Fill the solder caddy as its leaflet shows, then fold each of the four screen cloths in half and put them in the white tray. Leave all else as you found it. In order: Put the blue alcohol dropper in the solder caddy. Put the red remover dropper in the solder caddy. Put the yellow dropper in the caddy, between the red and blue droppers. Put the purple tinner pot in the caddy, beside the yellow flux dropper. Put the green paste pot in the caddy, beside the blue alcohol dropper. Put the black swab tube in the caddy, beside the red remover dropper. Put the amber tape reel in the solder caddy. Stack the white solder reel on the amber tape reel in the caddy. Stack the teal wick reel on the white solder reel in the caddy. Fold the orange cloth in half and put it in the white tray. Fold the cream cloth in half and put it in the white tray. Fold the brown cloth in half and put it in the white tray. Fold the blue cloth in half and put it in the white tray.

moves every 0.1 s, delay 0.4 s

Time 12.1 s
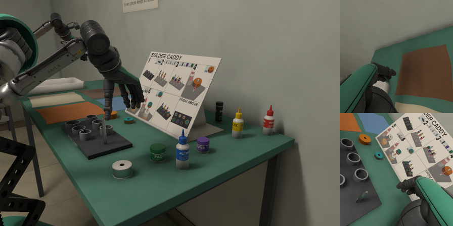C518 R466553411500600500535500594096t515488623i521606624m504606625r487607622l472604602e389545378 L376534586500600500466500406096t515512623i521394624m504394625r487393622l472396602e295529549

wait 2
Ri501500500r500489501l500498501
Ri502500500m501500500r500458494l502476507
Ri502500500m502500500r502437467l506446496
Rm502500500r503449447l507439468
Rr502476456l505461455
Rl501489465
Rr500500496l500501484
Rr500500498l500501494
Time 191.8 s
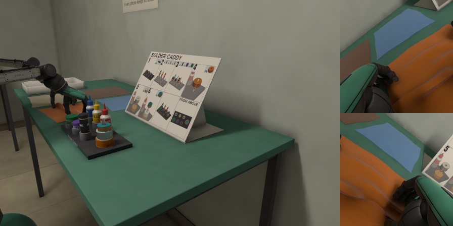C518 R402585494495600507578499563048t516517624i521579625m504580625r488582622l472584610e352528398 L372583534507600494418502442066t515495625i521417626m504411625r487413622l473412609e265521522

R500500500t499491499 L500500500500500500500t500497500m500506500r500509500l500508500
Rt499495499m500503500 Lt500497500i500502500m500505500r500506500l500505500
Rt500499499m500503500 Lt500497500i500502500m500504500r500504500l500503500
Rt500506501 Lt500497499i500503500m500504500r500503500l500503500
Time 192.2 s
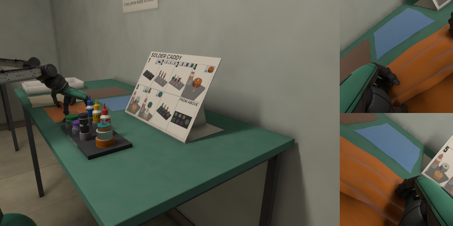C518 R403585495496600508578498563074t515501624i521590626m504589625r488590622l473591608e352528398 L373583535507600494418502442043t516479624i521424625m504418625r487419622l473418609e265521522

Rt500508501 Lt500496499m500504500r500503500l500503500
Rt500507501 Li500502500
Rt500506501 Lt499500500r500502500l500502500
Rt501505501m500499500 Lt499502501r500502500l500502500
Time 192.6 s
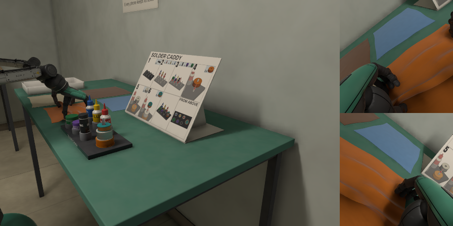C518 R403585495496600508578498563080t515495623i521590626m504591625r488590622l473592608e352528398 L373583535506600494418502442038t516477624i520427625m504423625r487428622l472425609e265521522

hold
Rt501506500m500498500 Lt500502501i501499501
Ll500501500
Lm500502500r500501500
Ll500502500
Rt500503500 Li500501499r500502500
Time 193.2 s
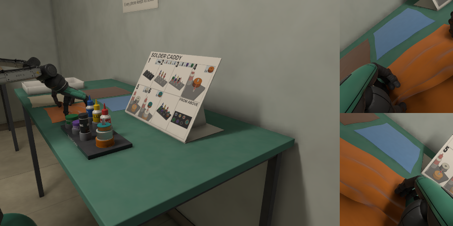C518 R403584494496600508578499563075t515501625i521590626m504591625r488590622l473592608e352528398 L373583535507600494418502443034t515476624i520429625m504425625r487431622l472429609e265521522

hold
Li500501500
Rt500502500
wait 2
Rt500501500 L500501500
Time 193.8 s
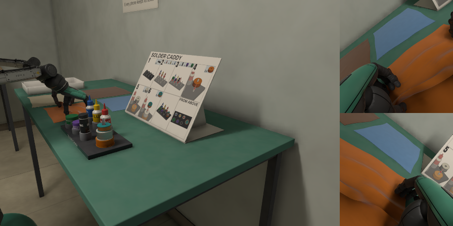C518 R403585495496600508578498563071t515504624i521590626m504591625r488590622l473592608e352528398 L373583535507600494418502443033t515476624i521429625m504427625r487434622l472431609e265521522

R500502500t500504500m500498500r500499500l500495502 L500502500
Rt500505500i500496500m500495500r500495500
Rl500495501
Rm500495500
Ri500500499m500499500r500497500l500498500
Rt501519500i500493500m500496500r500497500l500498500
Rt502532496i500486499m500492499
Rt502540492i500482498m500489498r500497500l500498500
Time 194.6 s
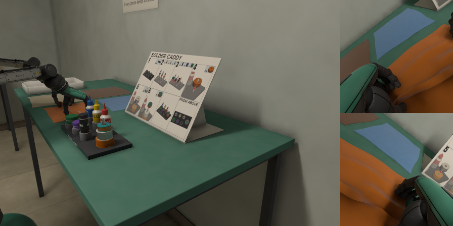C518 R403585494496600508578498563067t515505624i521587626m504587625r488586622l473587609e352528398 L373583535507600494418502443033t515476624i521429625m504427625r487434622l472431609e265521522

Rt502535490i500483497m500487498r500494500l500494500
Rt501516495i500487498m500487499r500489500l500489500
R500500500t500498502i500495500r500488500l500488500 Lm500501501
Rt499492505i500500501m500495500 Lt500496499i500502499m500502500
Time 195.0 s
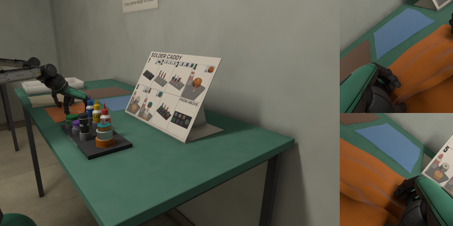C518 R403585494496600508578499563040t516524623i521577625m504581625r488583622l473584609e352528398 L373583535507600494418502443033t515476624i521429625m504427625r487434622l472431609e265521522

Rt498487505i500504501m500499500r500497500l500498500 Lt501486497i499508498m500505499
Rt498483505i500507502m500503502r500502500l500502500 Lt502475493i499513497m500508498
Rt499483504i500508502m500504502r500504500l500504500 Lt502475492i499513497m500509498l500501500
Lt501486495m500508499r500503500l500503500
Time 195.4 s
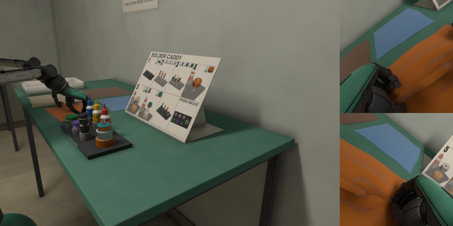C518 R403585495496600508578498563006t517546617i521563623m504570624r488573622l473574609e352528398 L373583535507600494418502443033t515476624i521429625m504427625r487434622l472431609e265521522

Rt500490501m500504501 Lt500499501i500503500r500504500l500505500
Rt499491501m500504501 Lt500504503i500501501m500502501r500505500l500505500
Rt499492501 Lt499507503i501500501r500504499
Rt499502501i500494500m500496501r500495500l500496500 Lm500501501r500505499l500503500
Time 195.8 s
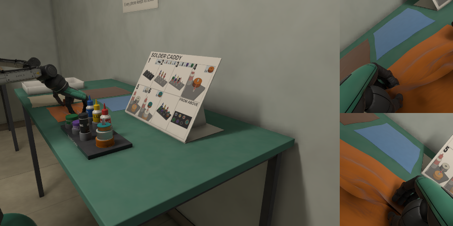C518 R403585495496600508578498563027t515528624i521571625m504570625r488572622l473574609e352528398 L373583535507600494418502443003t517455619i520440623m504434623r487434622l472432609e265521522

Rt500504500m500495500 Lt499505502l500503500
Rt500503499i500497499m500499499r500494500l500495500 Lt500505502i500498501
Rt501517496i500492498m500493498r500493500l500493500
Rt502528491i500486496m500491497 Lt500498499i500501500m500502500
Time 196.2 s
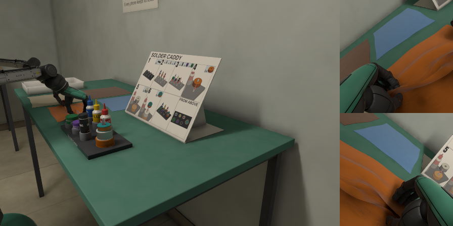C518 R403585495496600508578498563034t515523624i521572626m504572625r488573622l473575609e352528398 L373583535507600494418502443005t516458621i520441624m504437624r487438622l472437609e265521522

Rt503534487i499483495m500489497 Lt501489496i500507498m500504499r500501500l501501500
Ri499488495m500491497r500497500l500497500 Lt502482494i499510497m500506499
Ri499487496m500493499r500497500l500496500 Lt502485494i499508497
Rt502517492i500486495r500497500 Lt501487494i499508497m500505499r500501500l500501500
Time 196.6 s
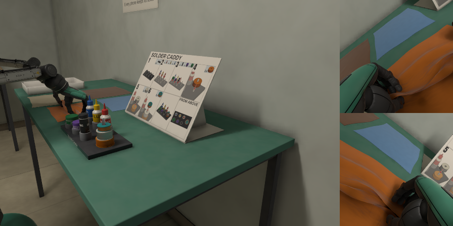C518 R403585495496600508578498563018t516532623i521564624m504568625r488565622l472567610e352528398 L373583535507600495418502443012t516464623i521439625m504437624r487442621l472440609e265521522

Ri500485495m501493498r500497500l500497500 Lt503479489i499514495m500507498r500502500
Rt502519490i500484494m501492497r500497500l500497500 Lt503478488i500514494m500507497l500501500
Rr500497500 Lt503477488i500515494m500507497l500501500
Ri499483494m500492497l500498500 Li500516494m500508497r500501500l500502500
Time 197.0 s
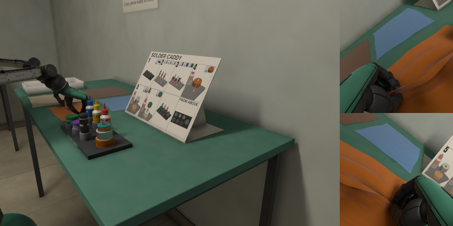C518 R403585495496600508578498563001t517545619i520560624m504562624r488561622l472563610e352528398 L373583535507600494418502443000t516457621i521443624m504440624r487443621l473441609e265521522

Lt503477488
Rt501520490m500492497 Lt503477488r500501500
Ri499483493m500491497r500499500l500499500 Lt503476487m501508497r500502500l500501500
Ri499482493 Li497517493l500501500
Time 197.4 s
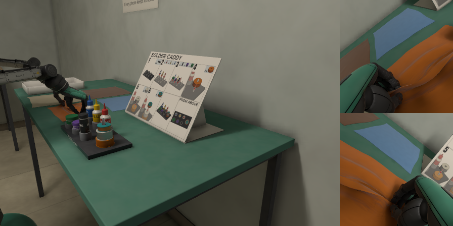C518 R403585495496600508578498563000t518545620i522560624m504561624r488558622l472559610e352528398 L373583535507600494418502443000t516456621i521443624m504441624r487444621l473442609e265521522

Rt502521489r500498500l500498500
Rm501491496 Lm500508497l500501500
Rt501522489 Lt503475487
Rm501491496
Ri498481493 Lm501509497
Rm500490496 Li499518493r500501500
R500501500 L500500500l500501500
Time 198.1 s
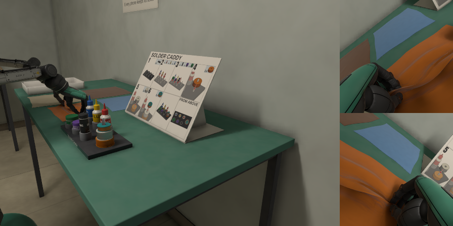C518 R403585495496600508578498563000t518545621i523560625m504560625r488554622l472556610e352528398 L373583535507600494418502443000t516456621i521443625m504442624r487447621l472445609e265521522

R500499500t501523488r500499500l500499500 L500498500i498518492
R499496500i497480492m500490496 L500495500t503474486i497518492
R499492500 L501491499m500509496
R499487500m501490496r500499500l501499500 L501486499
R500483500t501524487 L501483500
R499480500i497479491m501490496 L501480500
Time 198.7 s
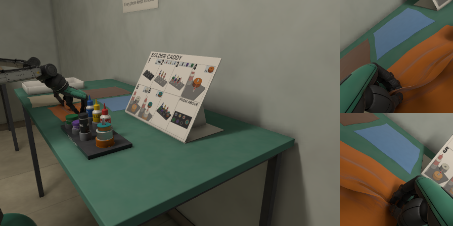C518 R403584495496600508578498563000t518545621i523560626m504559625r488554622l472556610e352528398 L373582535506600494418502442000t515456622i520443625m504443625r487448621l472446609e265521522

R500479500r500499500 L500479500
R501477501500499500500l500499500 L500477500
R502476503500498500500 L500476501500498500500
R503475506500497499500 L500475503500497500500i500519492
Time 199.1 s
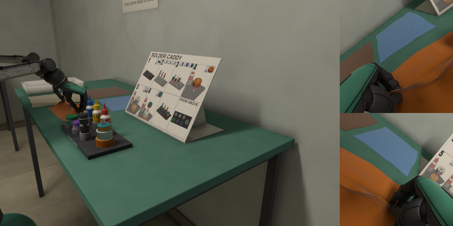C518 R403577495496600508578498563000t517545621i521560626m504558625r488553622l473555610e352528398 L373575535507600494418502442000t515456622i520443625m504443625r487448621l472446609e264520523

R504475508501495499500 L499475504500496500500
R505477510501494499500 L499477504501495499500
R506480511501494499500 L499480504501495499500
R506485511500494500500 L499485504501495500500t504474486
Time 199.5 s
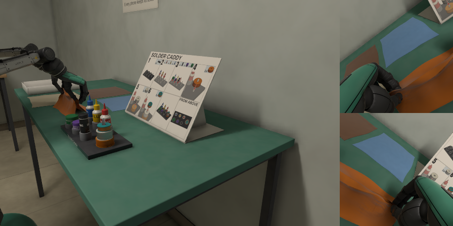C518 R403568496496600508577498564000t515545621i516560626m504557625r488552622l473554610e354528398 L373566535507600495419502441000t515456622i520443625m504443625r487448621l472446609e264520525

R506489511500494500500 L499489504501495500500r500501500
R506491511501494499500 L499491504501494499500e501499502
R506492512502493499500 L499492504501494499500
R506492513501493499500 L499492505501494499500
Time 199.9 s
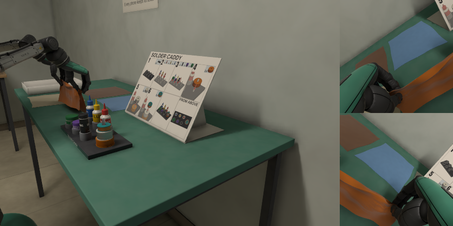C518 R406559501497600509570496571000t515545621i516560626m504557625r488552622l473554610e360527402 L372557537508600496424504435000t515456621i519443625m504443625r487448621l472446609e264519526

R507492514501492499500 L499493504501493499500
R507493515502492499500 L499493504501493499500
R507494515502492499500 L499493504502493499500
R507494516502491499500 L500494505502492500500
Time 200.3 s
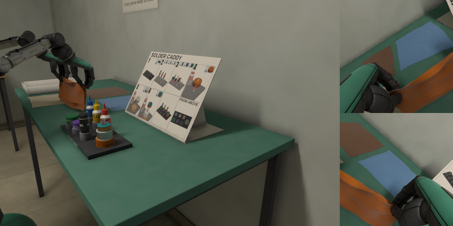C518 R408556505497599510564494577000t516545621i516560626m504557625r488552622l473554610e364526404 L372553538510599498429506429000t515456621i519443625m504443625r487449621l472446609e265519526

R507493517501491499500 L500495505501492500500
R508494518502491499500 L500494505502492499500
R508494519502490499500 L500495504502492499500
R507495519502490499500 L500496504502491500500
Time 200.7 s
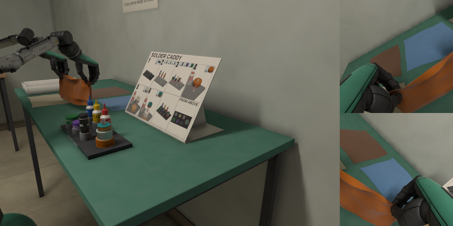C518 R411553512497599511554492584000t516545621i516560626m504557625r488552622l473554610e370525409 L372550540512599501438508422000t515456621i519443625m504443625r487449621l472446609e266520525

R507495520502490499500 L501496505502490500500
R507496521502489499500 L502496505502490499500
R508496522503488499500 L502496505502490499500
R508496523503488499500 L502497505503490500500
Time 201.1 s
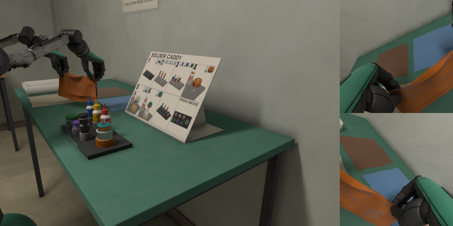C518 R415550521496599513540489591000t516545621i516560626m504557625r488552622l473554610e377521416 L372548543512599506449511414000t515456621i519443625m504443625r487449621l472446609e269521522

R507497524503488499500 L502497505503490500500
R507497525503488499500 L503497505503489500500
R507498526502488499500 L504498506503489500500
R506498525502488500500e511479527 L504499505502489500500
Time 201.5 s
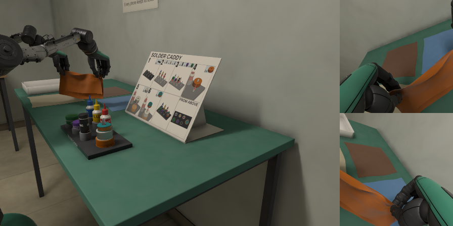C518 R418549529495599516525486596000t516545621i516560626m504557625r488552622l473554610e382517422 L372547545512599510461514409000t515456621i519443625m504443625r487449621l472446609e272521521

R505498523503489500500e512477524 L504499505502490500500
R505498519503491499500e508480521 L504498504502492500500
R504499515502492499500 L503499503502494500500
R502500510501494500500 L502500502501495500500
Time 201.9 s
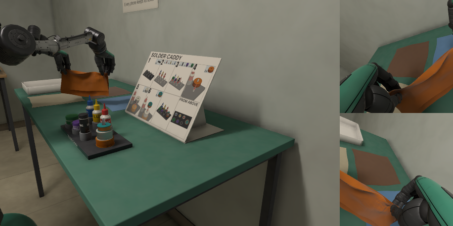C518 R421548542492598518505482598000t516545621i516560626m504557625r488552622l473554610e388508436 L374546548510598516478518404000t515456621i519443625m504443625r487449621l472446609e280522518

R501499506501497500500 L501499501501497500500
R500499503
L500500500
hold
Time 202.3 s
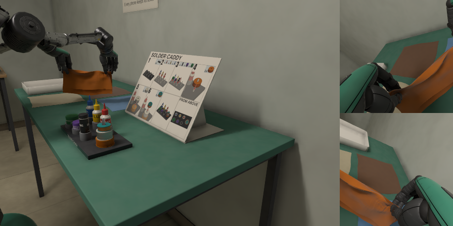C518 R423548548491598520494480598000t516545621i516560626m504557625r488552622l473554610e390502443 L375546549508598519487520403000t515456621i519443625m504443625r487449621l472446609e283521517

hold
hold
hold
hold
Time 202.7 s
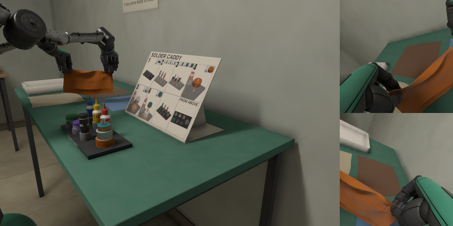C518 R423547550490597520492479597000t516546621i516560626m504557625r488552622l473554610e390500446 L375546550508598520489521403000t515456621i519443625m504443625r487449621l472446609e284521516

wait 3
B504505507
B512513520
B518520532
B519522534
B515517525
B507508512
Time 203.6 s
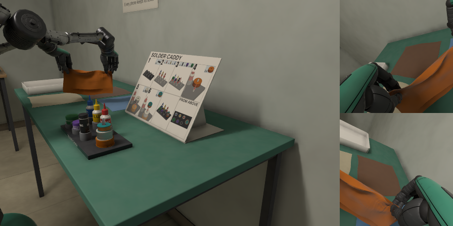C518 R422547552490597521491478597000t516545621i516560626m504557625r488552622l473554610e389500451 L374545552507598521490521403000t515456621i519443625m504443625r487449621l472446609e282521519

hold
B500500501
B501501502
B502503504
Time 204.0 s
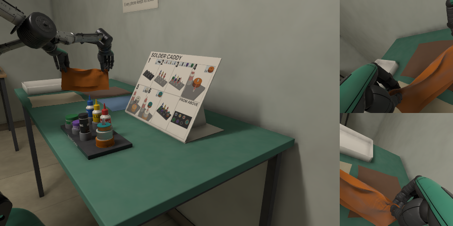C518 R411549576489598518483480597000t516546621i516560626m504556625r488552622l473554610e388500467 L364547571506598519498520402000t515456621i519443625m504443625r487449621l472446609e277521527

L499503507499499500500 B504504505
B504504506
B504504507
B504505508
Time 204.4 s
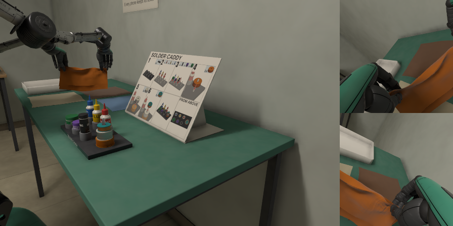C518 R411547573488597520483478596000t516546621i516560626m504556625r488552622l473554610e388500467 L364545568506598521499521402000t515456621i519443625m504443625r487449621l472446609e276521527

B505505508
B505506509
B506507511
B507507511
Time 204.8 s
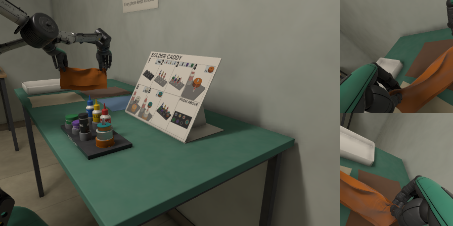C518 R408548579488597519481479596000t516546621i516560626m504556625r488552622l473554610e387500472 L361546573505598520502520402000t515456621i519443625m504443625r487449621l472446609e275521529

B507507511
B506508512
B507508512
B507508512
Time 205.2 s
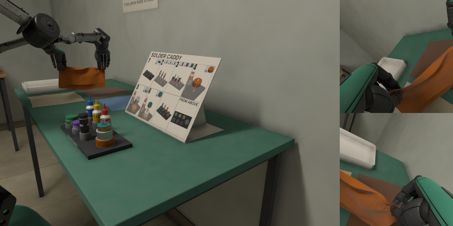C518 R404548586487597519478479595000t516546621i516560626m504556625r488552622l473554610e387500478 L357546578505598521505520402000t515456621i519443625m504443625r487449621l472446609e272521532

B507508513
B507508513
B508508513
B507508513
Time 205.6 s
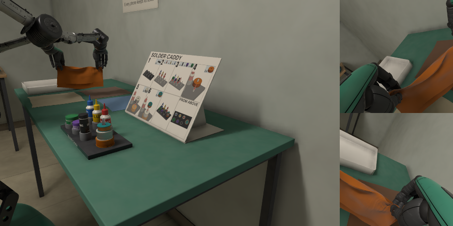C518 R399547592487597518475479594000t516546621i516560626m504556625r488552622l473554610e385500484 L353546584504598521507520402000t515456621i519443625m504443625r487449621l472446609e269521534

B507508512
B507508512
B507507512
B506507511
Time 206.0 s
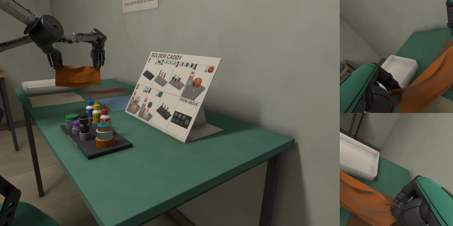C518 R393548601486597518471479593000t516546621i516560626m504556625r488552622l473554610e384500492 L347546590503598521511520403000t515456621i519443625m504443625r487449621l472446609e266521538

B506507510
B506506510
B505505509
B505505508
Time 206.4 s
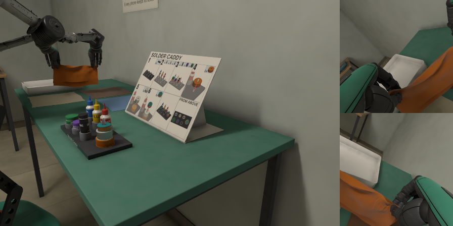C518 R387548608486597517468479592000t516546621i516560626m504556625r488552622l473554610e382500499 L341546596502598521515520403000t515456621i519443625m504443625r487449621l472446609e262521541

B504505507
B504505507
B503504506
B503503504
